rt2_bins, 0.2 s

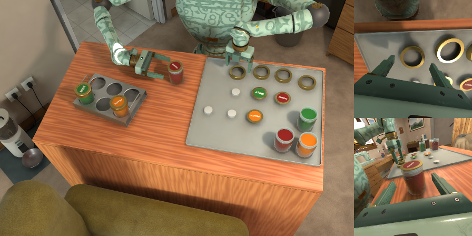R 489 -157 74, 5 99 -14, 100 -5 1, 94. L 413 165 56, 0 0 -100, 26 97 0, 92. Base. Camera 1493 249 1297, -51 -20 -84, -23 97 -9

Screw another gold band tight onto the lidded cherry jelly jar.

0 128 128 128 128 128 128 37 128 127 116 128 128 128 42 128 128 128
